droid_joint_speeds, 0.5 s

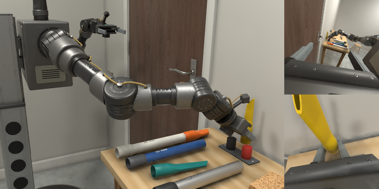R joints 31 66 -15 63 -49 -6 -119, 612 -701 52, 77 -1 -64, -2 -100 -1, 35. L joints 53 43 -14 131 -58 16 -84, 440 115 356, 15 -98 -10, -99 -15 1, 110. Torso joints 672. Camera -120 -1329 463, 43 85 -29, 89 -45 1

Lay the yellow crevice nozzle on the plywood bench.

[-0.24, 0.03, 0.55, 0.29, -0.30, -0.28, 1.31, 1.00, -0.01, 0.00, 0.00, 0.00, 0.00, 0.00, -0.01, 0.00, 0.003]
